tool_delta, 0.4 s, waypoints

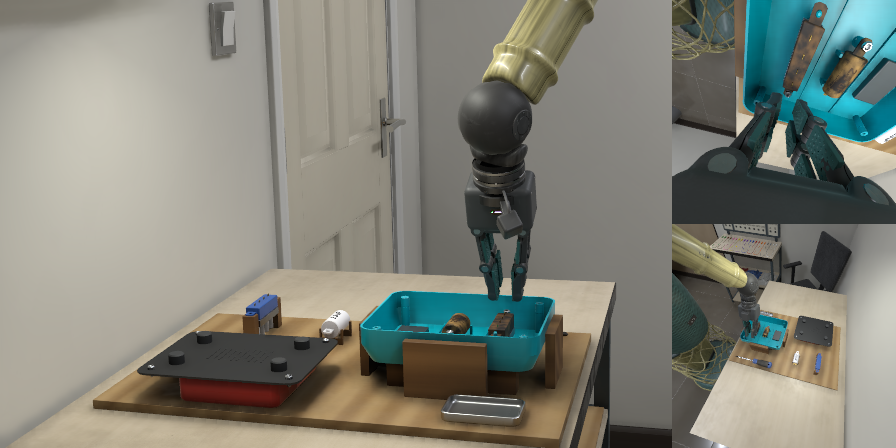R 205 366 1365, 10 94 33, -96 0 30, 18. Base. Camera 1339, -1 20 98, 100 4 0

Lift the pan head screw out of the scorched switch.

R503499522 B500500500
